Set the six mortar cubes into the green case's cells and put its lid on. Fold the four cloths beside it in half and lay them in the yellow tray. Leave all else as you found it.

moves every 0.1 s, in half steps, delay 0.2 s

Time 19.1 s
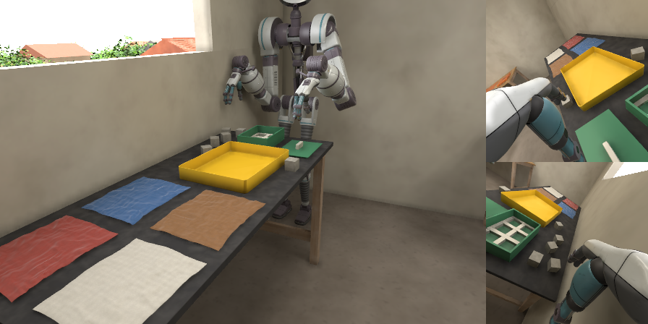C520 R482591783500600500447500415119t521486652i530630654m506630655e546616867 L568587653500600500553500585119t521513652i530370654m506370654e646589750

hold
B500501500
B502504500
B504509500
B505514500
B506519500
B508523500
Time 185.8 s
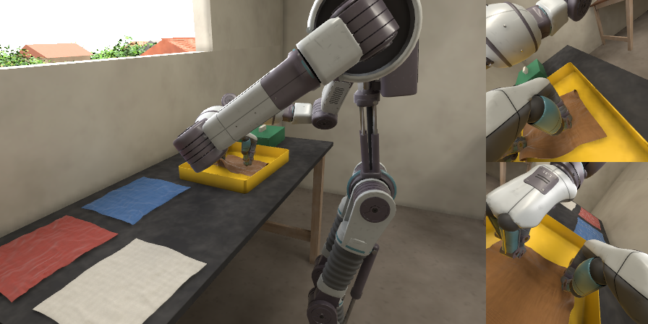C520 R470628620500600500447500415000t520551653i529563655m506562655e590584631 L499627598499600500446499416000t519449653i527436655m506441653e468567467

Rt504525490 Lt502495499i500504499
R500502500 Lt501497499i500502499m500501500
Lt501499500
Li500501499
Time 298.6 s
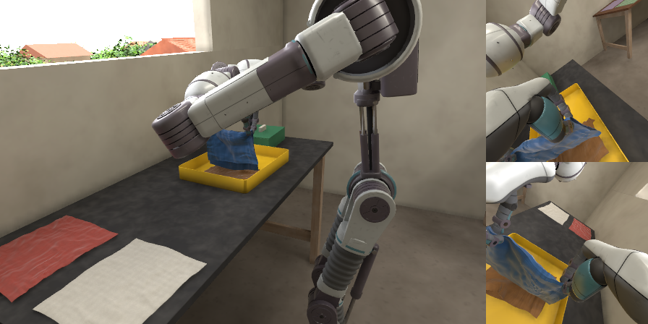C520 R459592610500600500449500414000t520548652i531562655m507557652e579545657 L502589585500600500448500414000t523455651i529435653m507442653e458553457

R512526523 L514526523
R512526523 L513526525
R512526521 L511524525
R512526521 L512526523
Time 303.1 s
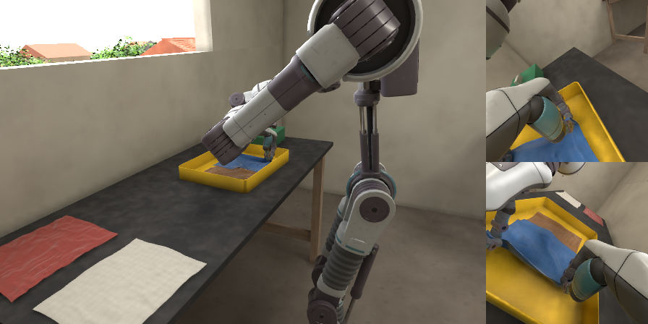C520 R481633648500600500453500412000t519548652i529562655m507558653e595547657 L524632625500600500453500412000t523454651i529435653m506441653e483572493

Rt503497501m500506501 Li500496501m500494501
Rt501497501i500504500m500504501 L500502500t500503500i500497500m500497500
Rt500496500m500503500 Lt500503500i500497500m500498500
R502502500m500502500
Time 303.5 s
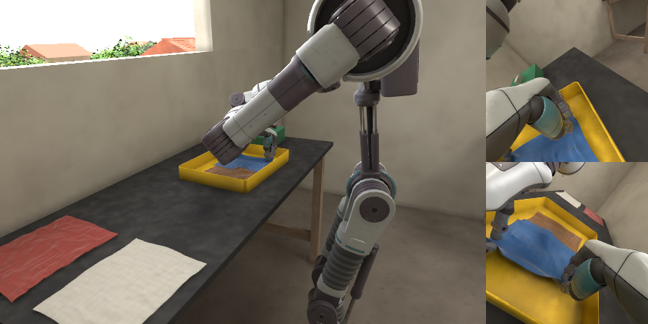C520 R481633648500600500453500412003t522547653i530570654m506570654e595547657 L524632624500600500453500412007t521456653i530428655m506428655e483572493

hold
Rt500498500i500502500m500502500 Lt500502500i500498500m500498500
Rt500497500i500503500m500503500 Lt500503500i500497500m500497500
Li500498500
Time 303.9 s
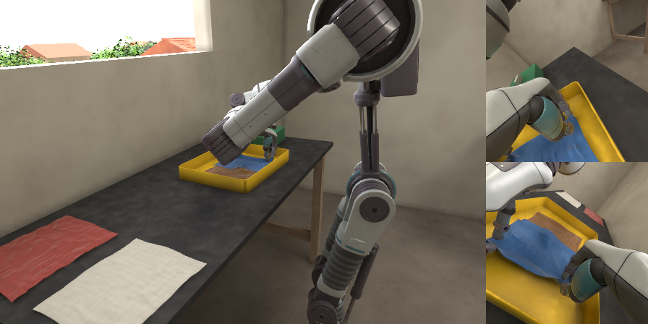C520 R481633648500600500453500412009t522543653i530572654m506572654e595547657 L524632624500600500453500412012t521458653i530426655m506426655e483572493

hold
Rt500497500i500503500m500503500 Lt500502500i500499500m500498500
R500502500i500503500 Lt500503500i500497500m500497500
R500500502t500497500i500503500m500503500 L502494502t500502500i500498500m500498500
R501492504t500496500i500504500m500504500 L503482507t500504500i500496500m500496500e492488509
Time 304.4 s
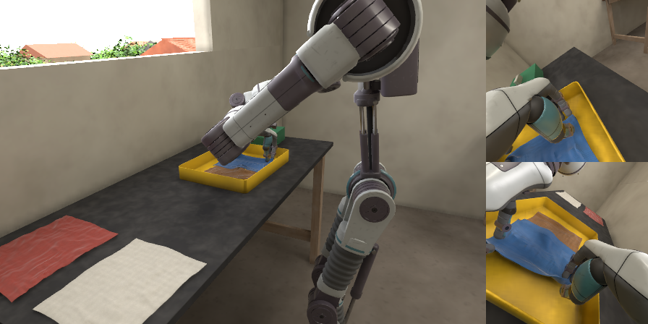C520 R481633648500600500453500412015t521540653i530575654m506576654e595547657 L524632624500600500453500412018t521461653i530423655m506423655e483572493

R503480507t500497500 L504468509t500501500i500498500m500498500
R505466507t500495500i500505500m500505500 L505458507t501504500i500495500m500496500
R503454505t500498500i500502500m500502500 L502452502t501501500i500499500m500499500
R500446500t500495500i500505500m500504500 L497450493t500505500i500496500m500496500
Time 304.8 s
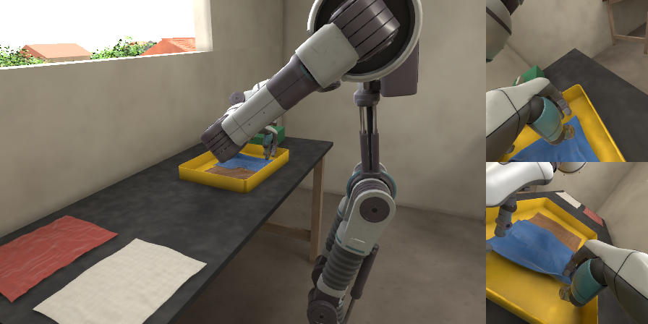C520 R481631648500600500453500412024t521536653i530580654m506580654e596546657 L525628626500600500453500412026t521465653i530419655m506419655e482570495

R496450491t500498500i500502500 L493456484t500501500i500499500m500499500
R489456482t500495500i500505500m500505500e502478509 L486460477t500505500i500496500m500496500
R485460473t500498500i500502500m500502500 L481464470500500500500t500501500i500499500m500499500
R482462466t500495500i500505500m500504500 L482466468t500504500i500496500m500496500e469478473
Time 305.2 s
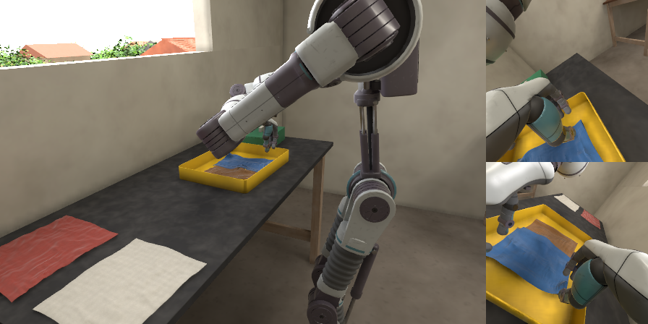C520 R481621648500600500453500412033t521532653i530585654m506584654e598542659 L524618625500600500453500412032t521468653i530416655m506416655e479567494

R480462466t500497500i500502500m500502500 L482466468t500501500i500499500m500499500e462466474
R480462466t500495500i500504500m500505500 L482464468t500504500i500496500m500496500
R480462466t500498500i500502500m500502500 L480466466t500501500i500499500m500499500
R481464464t500496500i500504500m500504500 L482466468t500505500i500496500m500496500
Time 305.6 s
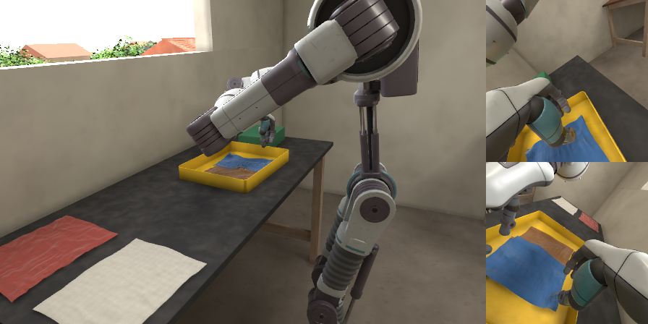C520 R478612642500600500453500412041t521527653i530589654m506589654e596539660 L520610618500600500453500412038t521471653i530413655m506413655e472563489

R482466466i500502500 L482468468t500501500i500499500m500499500
R483470470t501496500i500504500m500504500 L485470473t500505500i500496500m500496500
R487476475i500502500m500502500 L486476479t500501500i500499500m500499500
R491482484t500497500i500503500m500502500 L491484486t500504500i500496500m500496500
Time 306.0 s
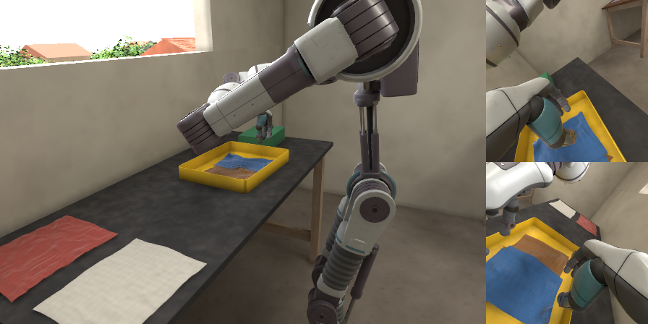C520 R473604634500600500452500412049t521524653i530592654m506593654e593539660 L517603611500600500453500412044t521474653i530410655m506410655e467559482

R496488491t500498500 L494492491t501504500i500496500m500496500
L499496496
hold
Lt500501500
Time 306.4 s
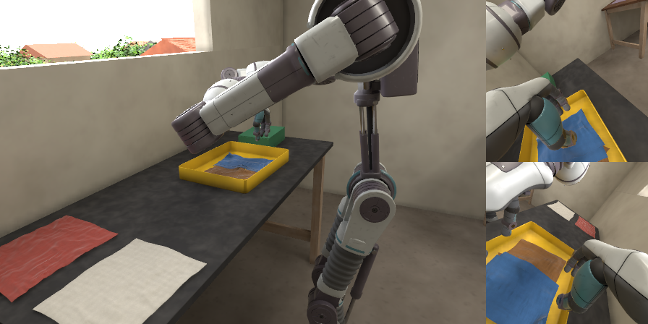C520 R471600630500600500452500412055t521521653i530595654m506595654e591539660 L514599607500600500453500412052t521478653i530406655m506406655e465558479

hold
R497500495 L497502493t500499500i500501500m500501500
R493500482 L494504478
R489500463m500501500 L492506460
R483500444 L485508440500502500500
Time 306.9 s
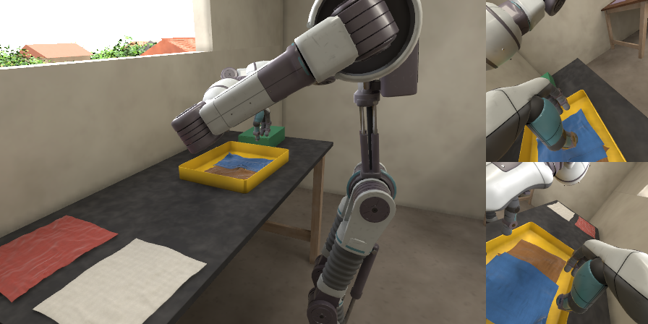C520 R471600630500600500452500412055t521520653i530596654m506595654e591540660 L514599607500600500453500412055t522480653i530404655m506404655e465557478

R479500433t500499500i500501500 L482508425t500501500i500499500m500499500
R477500428502502500500 L481510421e485498422
R477500430m500501500 L481510421
R479500433 L481510423498502500500
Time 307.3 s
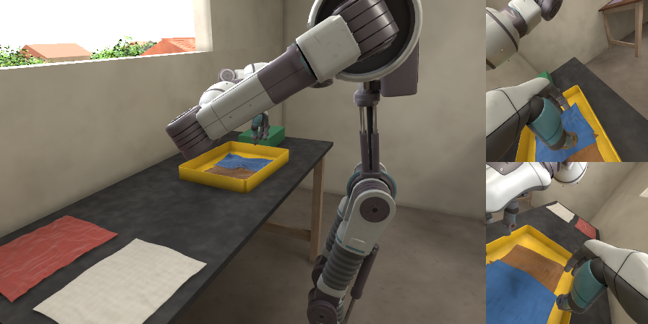C520 R468600620500600500453500412056t521520653i530596654m506596654e587543659 L511601595500600500452500412054t522479653i530405655m506405655e463559467

R479500431t500499500 L483512423t500501500i500499500m500499500
R479500431e466518487 L483512423
R477500430 L483512423t500502500
R477500430500502500500 L483512423500502500500
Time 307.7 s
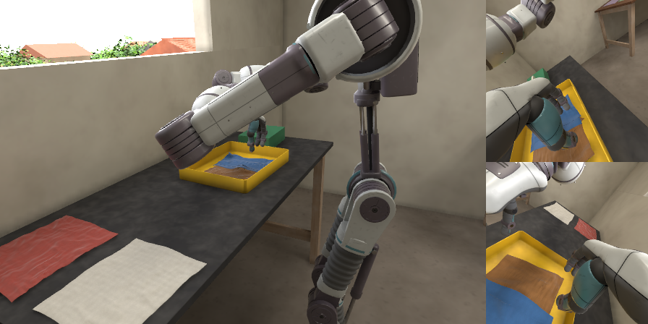C520 R463600605500600501452501412057t521519653i530597654m506597654e581548656 L507603578500600500452500412055t522480653i530404655m506404655e460558449

R477500430t500499500i500501500m500501500 L483510423i500499500m500499500
R479500431 L481510423
R480500435 L482510427t500501500
R483500442 L484510436498502500500
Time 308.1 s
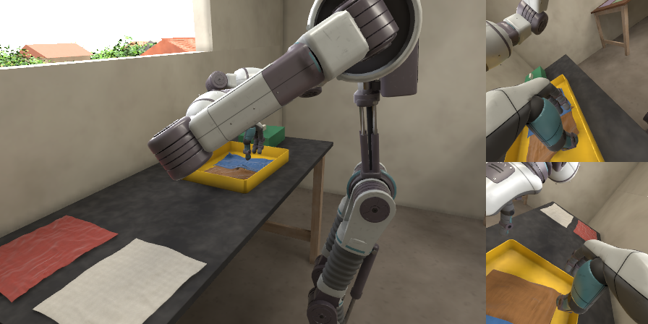C520 R458600590500600501451501413058t521519653i530597654m506597654e572553652 L504605562499600501451500413058t522481653i530403655m506403655e461558431

R485500452i500501500 L488508447
R490500467 L491506464
R494500480 L496504479e500488478
L498502491
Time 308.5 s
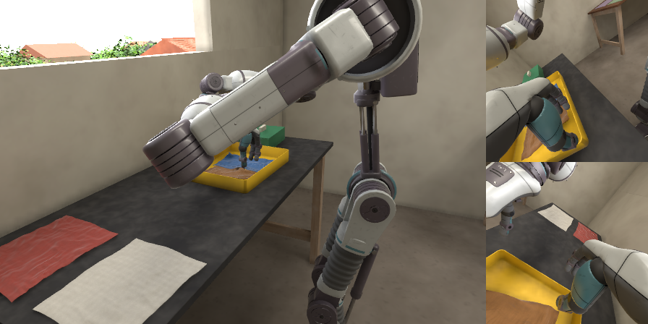C520 R454600577500600501451501413059t521518653i530597654m505598654e565557648 L500607548499600500450500413059t521482653i530403655m506402655e463555416

hold
R500502500 L500500500
R500502500500502500500
hold
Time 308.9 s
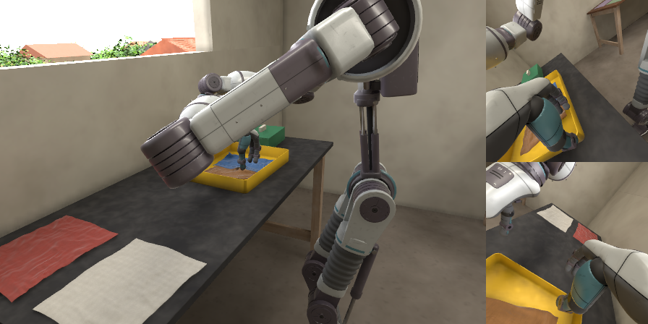C520 R453600575500600501451500413060t521518653i530598654m505598654e563558647 L499608545499600500450500413059t521482653i530403655m506402655e463554413

R500500500
B500501500
B501506500
B503513500
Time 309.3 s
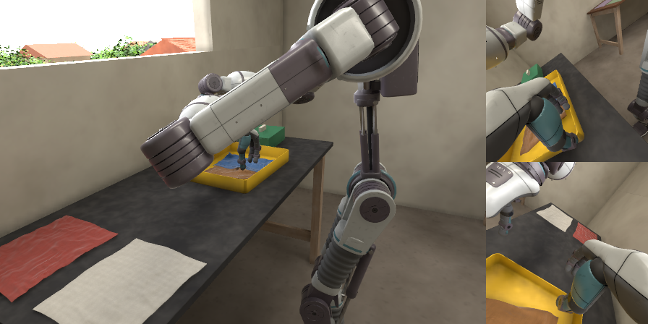C520 R453600574500600501450500413060t521518653i530598654m505598654e563558647 L499608545500600500450500413059t521482653i530403655m506402655e463554413

B505520500
B506526500
B507531500
B508533500
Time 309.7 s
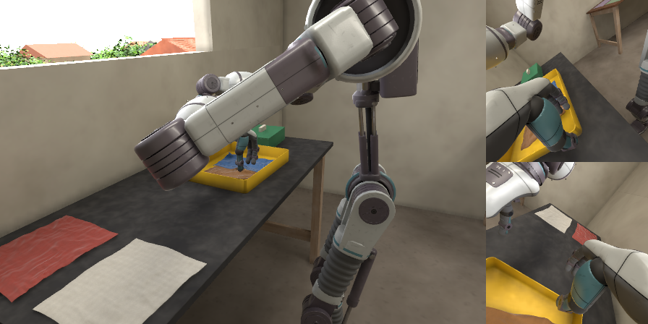C520 R450600570500600500450500413060t521518653i530598654m505598654e561558643 L496608540499600500450499413059t521482653i530403655m506402655e461554409

B508533500
B507531500
B506528500
B505523500
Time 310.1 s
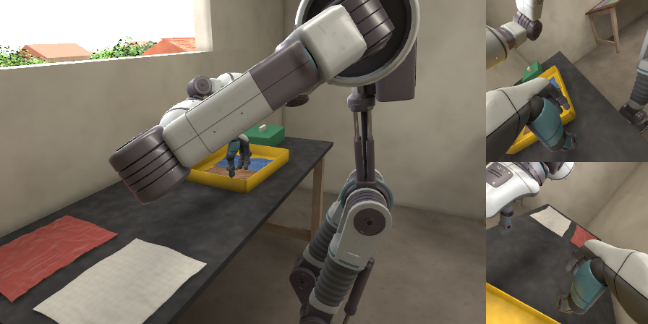C520 R442600556500600501450500413060t521518653i530598654m505598654e554558630 L489608527500600500450500413059t521482653i530403655m506402655e454554397

B504517500
B502510500
hold
hold
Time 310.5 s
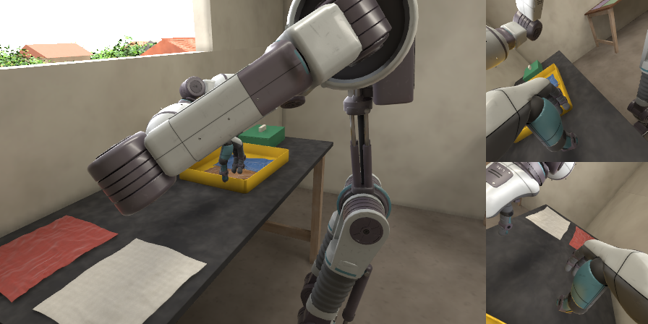C520 R438600548500600501450501413060t521518653i530598654m505598654e549558621 L484608518500600500450500413059t521482653i530403655m506402655e449554388

hold
hold
hold
hold
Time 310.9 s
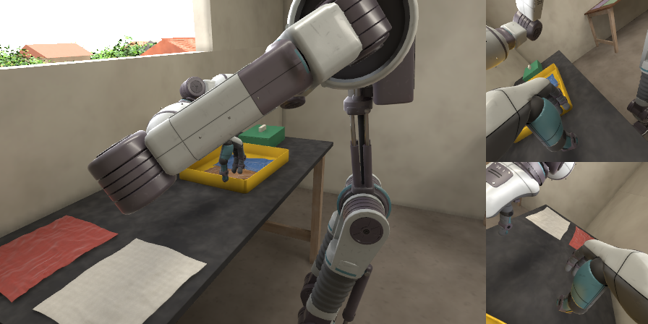C520 R438600549500600501450500413060t521518653i530598654m505598654e549558621 L485608519499600500450499413059t521482653i530403655m506402655e448554387

hold
hold
hold
R493496482 L493496482
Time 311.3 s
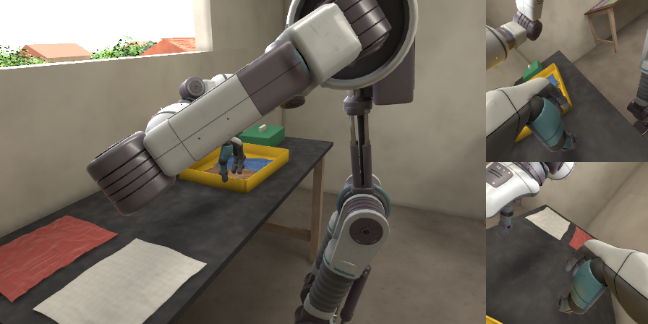C520 R438600548500600501450500413060t521518653i530598654m505598654e548558620 L484608518500600500450500413059t521482653i530403655m506402655e448554387

R487496461t500499500i500501500m500501500 L485494462
R481500433 L476494438
R475504418t500498500m500501500 L473496421t500501500i500498500m500499500
R473504409 L470496413
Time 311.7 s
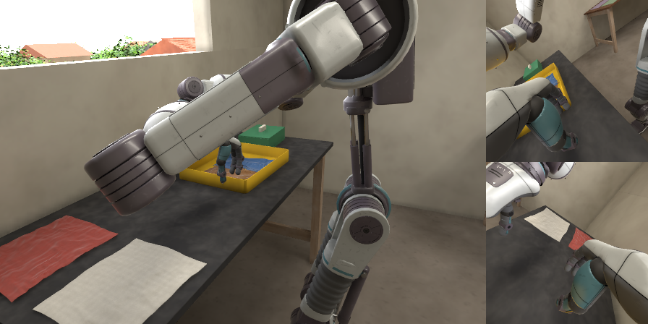C520 R436600543500600500450500413060t521518653i530598654m505598654e546559619 L482607514499600500450499413059t521482653i530403655m506402655e449552383

R475506411i500501500m500501500 L470498415
R475506411 L472498415t500501500m500499500
R475506411t500499500i500502500m500502500 L470498417t500501500e532458419
R475504411 L470496415t500502500i499499500m500498500e535454423
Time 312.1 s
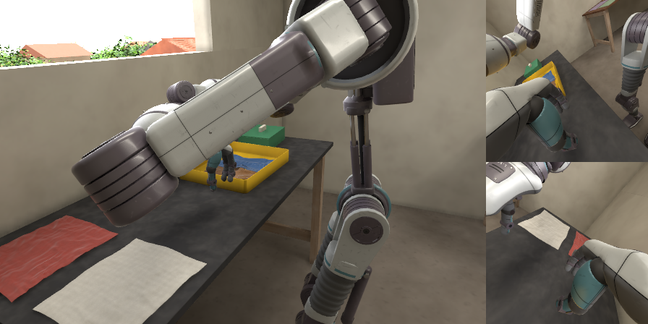C520 R431601526500600501450501413062t521516653i530599654m505599654e535565610 L477606497499600500450500413061t521483653i530401655m506402655e454546365

R475506411t500499500 L470496415t500501500e539458426
R475504411t500499500 L470498415t500502500i500498500e543460429
R475506409t500498500i500501500m500501500 L470498415t500501500e544460433
R473504411 L470496417t500502500m500499500e545458438
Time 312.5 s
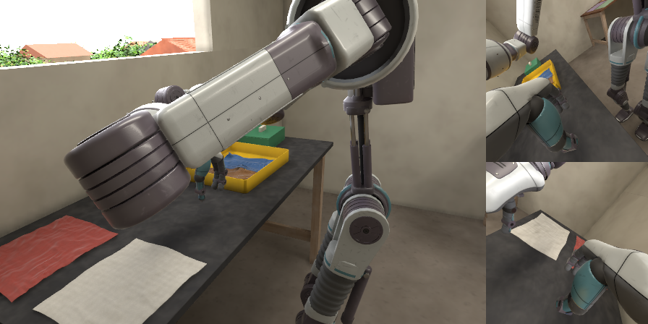C520 R425602505500600501450501413065t521516653i530601654m505601654e523569599 L469605477499600500450500413064t521484653i530400655m506400655e462537347

R475506411i500501500 L470496417i500499500
R475506411m500501500 L472498415i500499500m500498500
R475504411t500499500i500501500 L472498415t500501500i500499500
R475506411m500501500 L470500417t500501500i500498500m500498500
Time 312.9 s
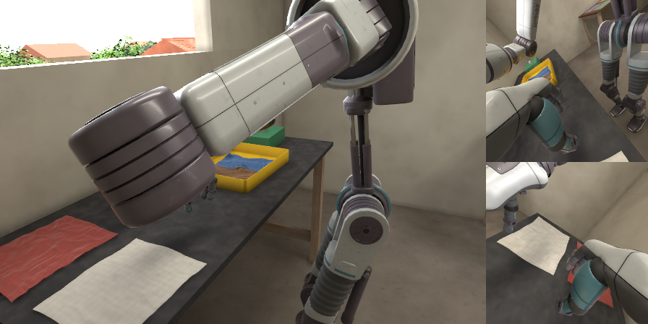C520 R420603488500600501450501413067t521514653i530601654m505602654e511572586 L463605461499600500450500413066t521486653i530399655m506399655e472528333

R474508413i500501500m500501500 L468502416
R472514413t500499500i500502500m500502500 L470508417t500502500
R470516415 L467514418i500499500m500499500
R468518416t500498500 L467520418i500499500
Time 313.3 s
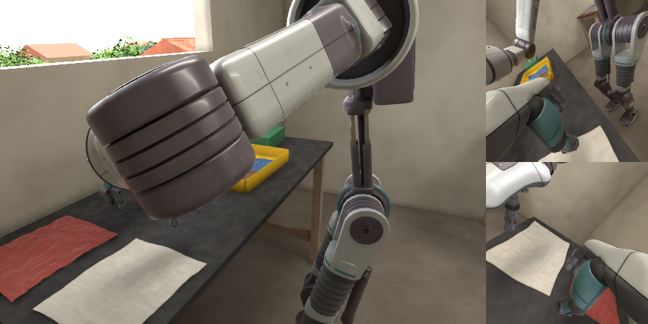C520 R414605469500600501450501413069t521514653i530602654m505603654e502574571 L457605443499600500450500413069t521486653i530397655m506397655e483520323

R468522416 L467522420t500501500i500499500m500498500
R466524416i500501500m500501500 L467524420t500501500i500499500
R467524418 L469524420t500501500i500499500
R472522427t501499500i500502500m500501500 L471522429t500502500i500499500
